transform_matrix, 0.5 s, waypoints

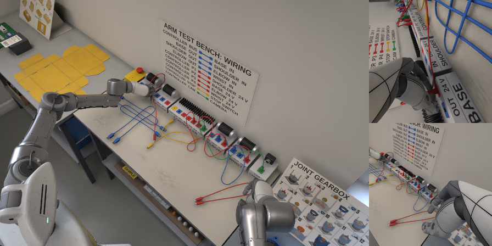R 564 -330 1123, -12 32 -94, 93 37 0, 12, tips 15 31 134, 17 71 135, 7 47 80, -11 43 71. L 849 480 866, 82 28 -51, -30 95 4, 1, tips 18 -39 122, 19 -64 123, 7 -49 68, -11 -46 60. Base. Camera 132 -455 2058, 44 42 -79, 69 -73 0
right matrix: -0.345 0.931 -0.124 0.564 0.874 0.366 0.319 -0.330 0.342 0.001 -0.940 1.123; gripper: 0.012; thumb: 0.015 0.031 0.134; index: 0.017 0.071 0.135; middle: 0.007 0.047 0.080; ring: -0.011 0.043 0.071
left matrix: -0.494 -0.299 0.816 0.849 -0.122 0.954 0.276 0.480 -0.861 0.037 -0.508 0.866; gripper: 0.001; thumb: 0.018 -0.039 0.122; index: 0.019 -0.064 0.123; middle: 0.007 -0.049 0.068; ring: -0.011 -0.046 0.060
base: 0.000 0.000 0.000

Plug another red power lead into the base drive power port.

right matrix: -0.345 0.930 -0.124 0.564 0.874 0.366 0.319 -0.329 0.343 0.002 -0.939 1.123; thumb: 0.015 0.030 0.134; index: 0.016 0.071 0.135
left matrix: -0.494 -0.298 0.817 0.842 -0.121 0.954 0.275 0.479 -0.861 0.037 -0.507 0.877; gripper: 0.011; thumb: 0.017 -0.031 0.122; index: 0.018 -0.071 0.123; middle: 0.007 -0.048 0.074; ring: -0.011 -0.044 0.065
